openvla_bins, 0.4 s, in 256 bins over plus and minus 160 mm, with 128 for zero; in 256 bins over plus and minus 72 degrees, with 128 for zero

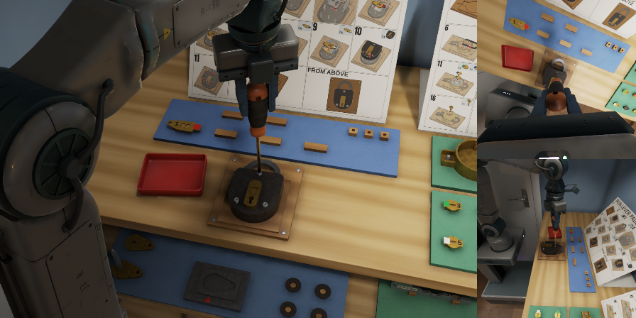R 28 -83 763, 5 66 75, 98 -18 9, 31. Camera 1584, -6 -66 -75

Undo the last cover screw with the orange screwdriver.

130 126 129 123 72 64 0
